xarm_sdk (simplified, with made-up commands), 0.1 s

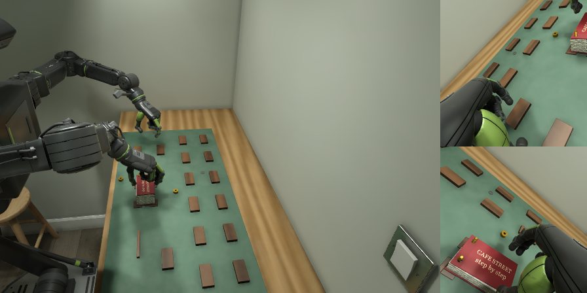R 432 -30 914, 0 4 -100, 100 5 0, 56, tips 15 12 124, 24 83 125, 6 83 125, -10 40 63, -22 40 57. L 444 288 910, -8 -15 -99, -85 52 -1, 37, tips 16 -12 114, 15 -84 120, 6 -43 75, -10 -40 66, -22 -39 60. Base. Camera 482 -882 1587, 19 82 -53, 98 -19 6
right.set_servo_cartesian([432.4, -29.5, 914.2, -179.9, -2.1, 92.7])
right.set_gripper_position(500)
right.move_thumb(15.0, 11.5, 124.4)
right.move_index(23.7, 82.7, 125.2)
right.move_middle(6.4, 83.2, 125.3)
right.move_ring(-10.1, 40.3, 63.1)
right.move_little(-21.8, 39.5, 57.4)
left.set_servo_cartesian([444.3, 288.2, 909.5, -179.5, -9.5, -121.5])
left.set_gripper_position(326)
left.move_thumb(15.7, -11.8, 114.1)
left.move_index(15.3, -83.9, 119.6)
left.move_middle(6.1, -43.4, 74.6)
left.move_ring(-10.1, -40.3, 65.8)
left.move_little(-21.6, -39.1, 59.9)
base.move(0.0, 0.0, 0.0)

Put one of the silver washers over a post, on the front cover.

right.set_servo_cartesian([433.4, -75.5, 922.7, -179.3, -6.4, 98.1])
right.set_gripper_position(532)
right.move_thumb(15.1, 9.9, 124.3)
right.move_index(23.7, 83.5, 125.1)
right.move_middle(6.3, 84.0, 125.3)
right.move_ring(-10.2, 40.6, 65.3)
right.move_little(-21.3, 39.2, 59.1)
left.set_servo_cartesian([448.4, 314.7, 899.2, -179.4, -7.5, -125.0])
left.set_gripper_position(202)
left.move_thumb(16.7, -23.4, 106.3)
left.move_index(16.3, -74.2, 107.4)
left.move_middle(6.0, -43.4, 74.5)
left.move_ring(-10.1, -40.2, 65.6)
left.move_little(-21.4, -39.1, 60.0)
base.move(0.0, -0.1, 0.0)
